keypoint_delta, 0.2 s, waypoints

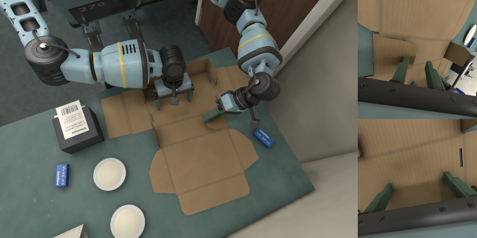R 16 722 317, 5 98 -17, -95 0 -30, 109. L 141 698 250, -63 75 -20, -71 -67 -23, 35. Base. Camera 738, 4 94 33, 100 -5 0

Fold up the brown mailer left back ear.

R500518499506499504497501502 L500508499500500499500500499 B500500500
